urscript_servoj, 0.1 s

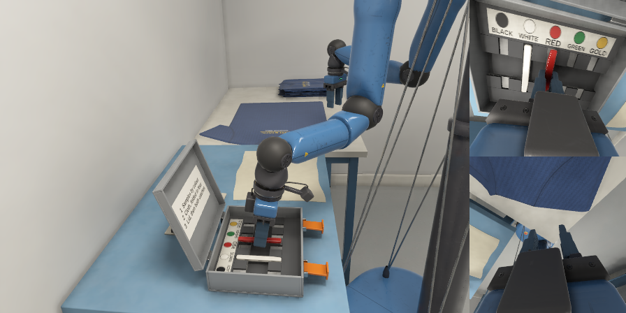R joints -2 8 100 0 -108 2, 480 -200 132, 0 0 -100, 0 -100 0, 45. L joints 89 -2 96 7 -88 -48, 113 586 47, 13 11 -99, 66 -75 0, 13. Torso joints 821. Base. Camera -414 1058 579, 72 -56 -41, -64 -77 -7
servoj([-0.0375, 0.1403, 1.7511, -0.0001, -1.8920, 0.0371]) # right
rq_move(134) # right
servoj([1.5595, -0.0310, 1.6742, 0.1271, -1.5293, -0.8346]) # left
rq_move(220) # left
set_torso([0.821])
set_base([0.000, 0.000, 0.0000])

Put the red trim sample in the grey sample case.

servoj([1.5601, -0.0303, 1.6683, 0.1275, -1.5230, -0.8356]) # left
rq_move(236) # left
set_base([0.000, 0.000, -0.0001])
